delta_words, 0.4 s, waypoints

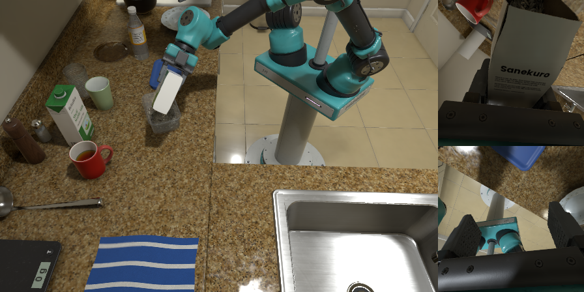R -145 457 1017, 0 100 0, -67 0 74, 94. L -146 599 730, -41 61 -67, 87 48 -10, 48. Camera 792, 0 78 63, 100 -1 0

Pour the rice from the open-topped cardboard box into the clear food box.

R right 0 L left 3 up 3 away 12 tipnear 7 tipright 2 close 3
